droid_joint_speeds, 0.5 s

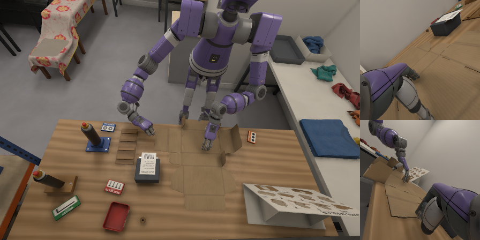R joints 36 40 -16 49 121 -71 -106, 473 -306 38, 27 47 -84, 42 73 54, 0, tips 21 44 80, 18 47 124, 6 43 75, -10 40 66. L joints 44 20 -59 97 4 -71 55, 460 15 29, 1 0 -100, -99 12 -1, 96, tips 16 10 123, 21 -104 125, 4 -107 126, -12 -107 122. Torso joints 497. Base. Camera 922 -210 937, -54 5 -84, -9 99 12

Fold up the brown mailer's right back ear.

[0.12, -0.15, -0.01, -0.34, -0.04, -0.07, -0.20, 1.00, 0.000, 0.000, 0.000, 0.000, 0.000, 0.000, 0.000, 0.000, 0.000, 0.000, 0.000, 0.000, 0.00, 0.00, 0.00, -0.01, 0.00, 0.00, 0.00, 0.00, -0.001, 0.004, 0.000, 0.000, 0.000, 0.000, 0.000, 0.000, 0.000, 0.000, 0.000, 0.000, 0.000, 0.000, 0.000, 0.000]
